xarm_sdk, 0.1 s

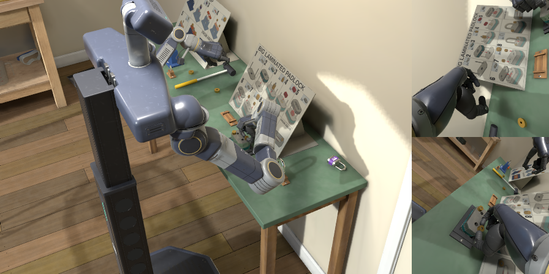R 429 74 56, 0 0 -100, -9 100 0, 8, tips 19 31 106, 18 62 108, 6 45 70, -10 42 62, -22 40 56. L 496 426 183, 49 13 -86, -64 73 -25, 14, tips 17 -26 106, 17 -68 108, 7 -43 74, -10 -40 66, -22 -39 59. Base. Camera -299 -1254 1346, 30 71 -64, 90 -42 -5
right.set_servo_cartesian([428.6, 74.3, 55.9, 179.9, 0.0, -174.7])
right.set_gripper_position(67)
right.move_thumb(18.9, 31.2, 105.6)
right.move_index(17.8, 62.5, 108.4)
right.move_middle(6.3, 45.0, 69.9)
right.move_ring(-9.8, 42.1, 61.9)
right.move_little(-21.9, 40.1, 55.9)
left.set_servo_cartesian([495.6, 425.9, 183.1, -163.6, 25.7, -131.4])
left.set_gripper_position(127)
left.move_thumb(17.1, -26.2, 106.4)
left.move_index(17.1, -68.0, 107.7)
left.move_middle(6.6, -43.2, 73.7)
left.move_ring(-9.7, -40.4, 65.6)
left.move_little(-21.5, -39.3, 59.2)
base.move(0.0, 0.0, 0.0)

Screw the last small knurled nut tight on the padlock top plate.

right.set_servo_cartesian([428.5, 74.6, 56.0, 179.9, 0.0, -174.7])
right.set_gripper_position(61)
right.move_thumb(9.7, 32.3, 106.2)
right.move_index(25.5, 61.9, 108.5)
right.move_middle(6.2, 45.0, 70.0)
right.move_ring(-9.8, 42.0, 61.5)
right.move_little(-21.6, 40.1, 55.6)
left.set_gripper_position(130)
left.move_thumb(17.4, -26.3, 106.4)
left.move_index(16.9, -68.0, 107.6)
left.move_middle(6.6, -43.9, 73.0)
left.move_ring(-9.8, -40.4, 65.7)
left.move_little(-21.4, -39.5, 58.6)
base.move(-0.2, 0.1, 0.0)
